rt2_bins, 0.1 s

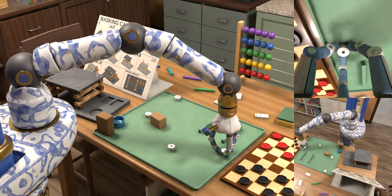R 309 -563 22, 0 0 -100, 87 50 0, 21, tips 0 -17 147, 16 10 146, -17 10 147. Base. Camera -786 -801 840, 79 37 -48, 41 -91 -4

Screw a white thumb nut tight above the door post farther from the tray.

0 128 129 135 128 128 128 246 128 128 128 128 128 128 128 128 128 128 128 128
